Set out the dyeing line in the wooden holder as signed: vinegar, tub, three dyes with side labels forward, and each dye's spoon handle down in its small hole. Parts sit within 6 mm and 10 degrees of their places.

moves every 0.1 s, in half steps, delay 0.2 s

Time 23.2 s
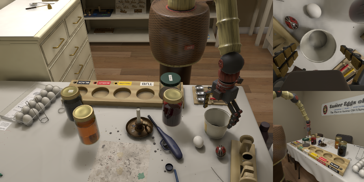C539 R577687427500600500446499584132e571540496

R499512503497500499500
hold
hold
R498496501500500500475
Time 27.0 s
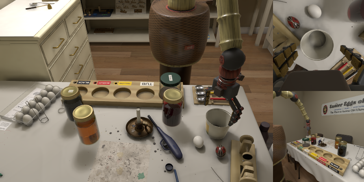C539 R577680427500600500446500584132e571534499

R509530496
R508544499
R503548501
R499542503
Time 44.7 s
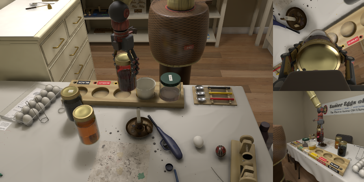C539 R472650482502600500423501563092e513502538

R399498560501512502500
R399502560501512502500
R408520554501512502500
R423542548501510502500
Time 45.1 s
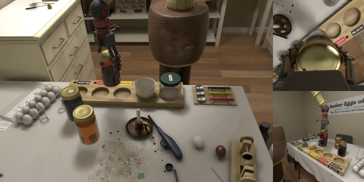C539 R452650493501600500428501569092e502506543

R447564533499506503500
R469574520
R491564508
R500544504
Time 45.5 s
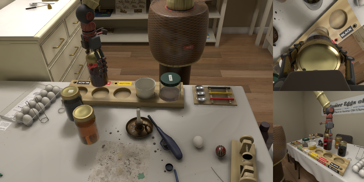C539 R437661502501600500432501573092e492515544

R503518503
R503502503
hold
hold
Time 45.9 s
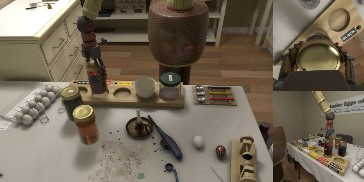C539 R436671502500600500432500573092e490520543

hold
hold
hold
R502492499
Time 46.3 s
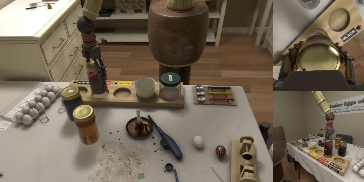C539 R436671502500600500432500573092e490520543

hold
hold
R502490504
hold
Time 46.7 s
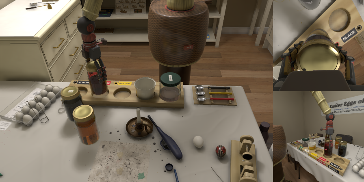C539 R436671502500600500432500573092e490521542

R502492504
R502502506
R503514507
R503520507
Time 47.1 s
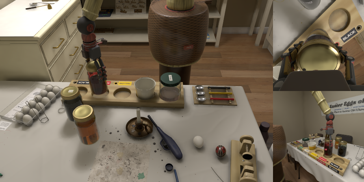C539 R436671502500600500432500573092e490521542

R502520504
R501518502500500500500
R503520503
R503518501
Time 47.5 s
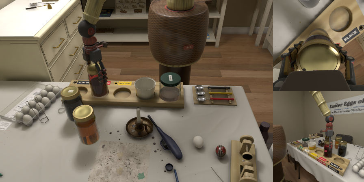C539 R436676503500600500432500573092e488525541

R501514502
R501504502
hold
R503496503
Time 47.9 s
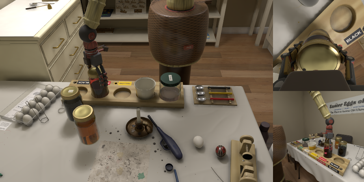C539 R436681503500600500432500573092e487528540

hold
hold
R501492502
hold
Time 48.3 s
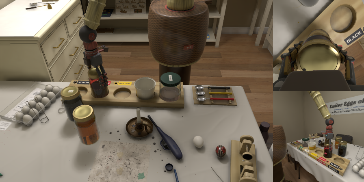C539 R436681503500600500432500573092e487528540

hold
hold
hold
hold
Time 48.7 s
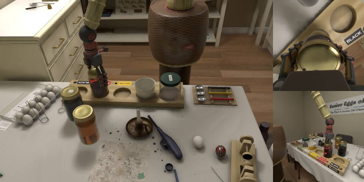C539 R436681503500600500432500573092e487528540

hold
hold
R502496504500500500524
hold
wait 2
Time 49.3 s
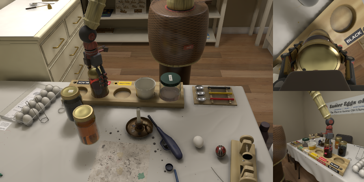C539 R436681503500600500432500573092e487528540

hold
hold
hold
hold
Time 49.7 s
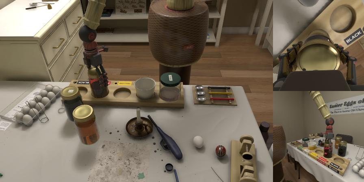C539 R436681503500600500432500573106e486528540

hold
R503496501
R503492501
R500476500
R497456497500502500500
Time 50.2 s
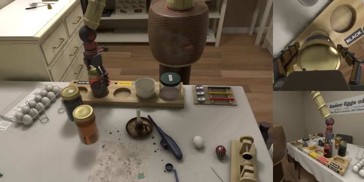C539 R436681503501600500432500573116e487528540

R491434489500504500500
R484424478500510500500
R473426466500520500500
R467438458500532500500
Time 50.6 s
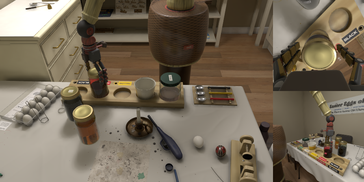C539 R434670500500600500434500575116e489522542

R458448448500536500500
R453454442500538500500
R453458440500538500500
R453458440500538500500
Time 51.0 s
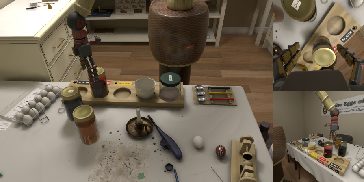C539 R426660490501600500454500589116e488522539

R453458440501538502500
R452462438499538503500
R456472443499536503500
R461488449498534501500
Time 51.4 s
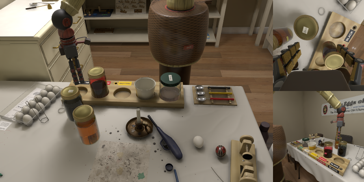C539 R416652477501600501479499598116e486528534

R469510459498528501500
R476528469498520501500
R487536484
R495530493
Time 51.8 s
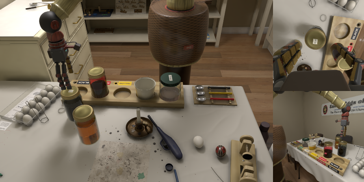C539 R409654468501600500499500600116e482539529

R503516501499500503500
hold
hold
R502496504500500500500
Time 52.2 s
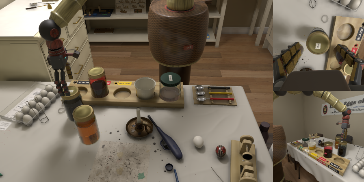C539 R409658467500600500500500600116e481543528

hold
hold
R502508504
R501526502
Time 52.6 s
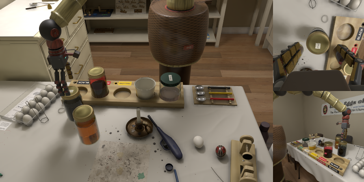C539 R408658467500600500501500600116e481543528

R503552501
R503570501
R503580503
R503578503
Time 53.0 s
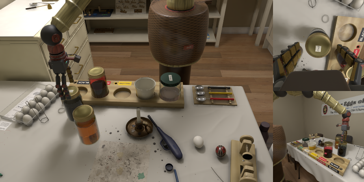C539 R408668466500600501501499600116e480550527

R503566503
R503548503
R502526504
hold
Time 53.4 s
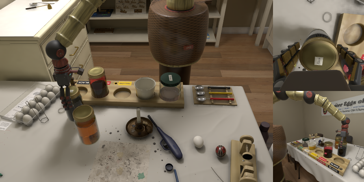C539 R409683467501600501501499600116e478561526

hold
R503496503498500501464
hold
hold
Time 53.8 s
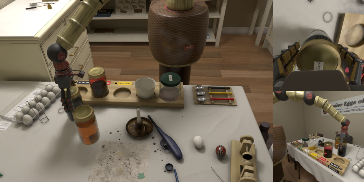C539 R408684467500600500501500600116e478562526

hold
hold
hold
hold
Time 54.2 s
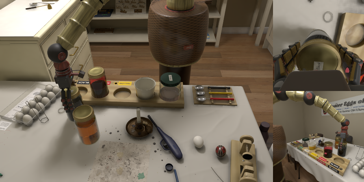C539 R408684467500600500501500600106e478562526

hold
hold
hold
hold
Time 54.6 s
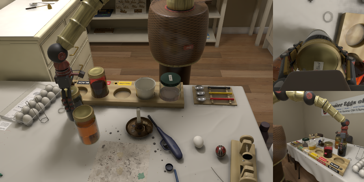C539 R408684466500600500501500600094e478562526

R502486504
R502470504
R501450502
R500430500
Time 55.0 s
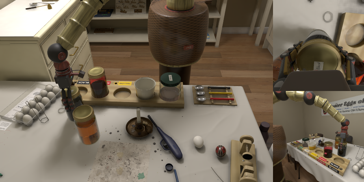C539 R409684467500600500501500600094e478561526

R501426502
R501440502
R501460502
hold
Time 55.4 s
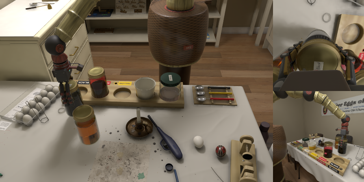C539 R409673467500600500500500600094e479552527

hold
hold
hold
hold
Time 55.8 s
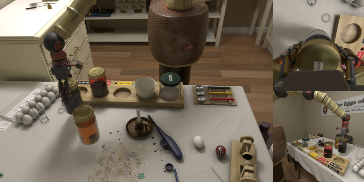C539 R408672467500600500501500600094e480552527

hold
R502486504
hold
hold
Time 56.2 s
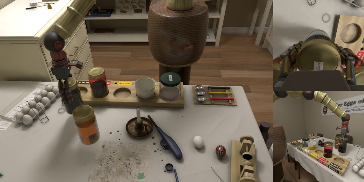C539 R409672467500600500500500600094e480551527

hold
R503488516500492500500
R501486532500486500500
R497482554500478500500
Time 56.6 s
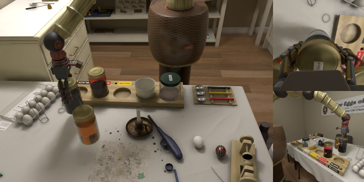C539 R408671467500600500499500600094e480551527

R496480567500472500500
R497480575499466498500
R496480578501464497500
R496480578502464499500
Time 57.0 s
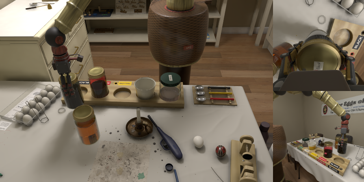C539 R407670479500600499480501598094e478543533

R495480580502464499500
R496482582500466500500
R496482582500466500500
R496490571500468500500
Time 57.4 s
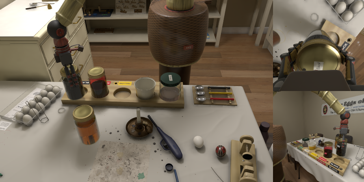C539 R406668495500600500456500590094e477536541

R497496555502472499500
R500508535502482499500
R502514519500492500500
R502508510
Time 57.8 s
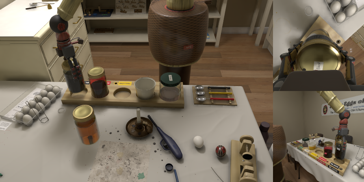C539 R405669506500600500440500580094e476533547

R502498506
hold
hold
hold
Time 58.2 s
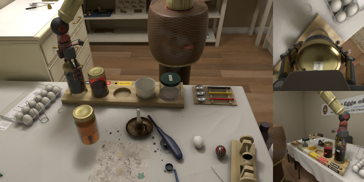C539 R405671507500600500439500579094e475534547

hold
R501490502
R501490502
R501490502
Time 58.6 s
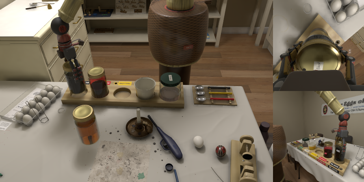C539 R405671507500600500439500579094e475534547

hold
R501490502
hold
hold
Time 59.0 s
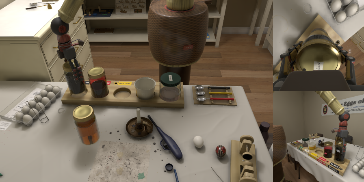C539 R405672507500600500439500579094e475534547

R502502504
R502512504
R502522504
R501518502
